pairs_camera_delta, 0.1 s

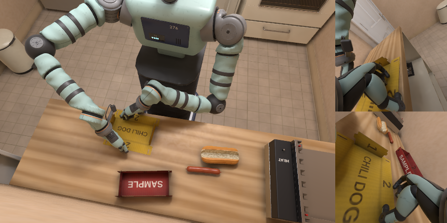R -198 141 869, -3 40 92, 66 70 -28, 29, tips 13 11 90, 13 69 92, 5 37 63. L -155 24 924, -5 44 89, 93 -31 20, 30, tips 16 -10 91, 13 -68 91, 5 -37 62. Camera 1703, -1 -43 -90

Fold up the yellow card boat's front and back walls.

R: position x=+0 y=+1 z=-2 rotation rx=-1.7 ry=+1.8 rz=-0.9 grip=-1 thumb thumb_x=+1 thumb_y=+0 thumb_z=+0 index index_x=+0 index_y=-1 index_z=+1 middle middle_x=+0 middle_y=+0 middle_z=+0 | L: position x=-1 y=+4 z=-4 rotation rx=+0.6 ry=+2.6 rz=-1.2 grip=-1 thumb thumb_x=-3 thumb_y=+0 thumb_z=+0 index index_x=+0 index_y=+0 index_z=+0 middle middle_x=+0 middle_y=+0 middle_z=+1
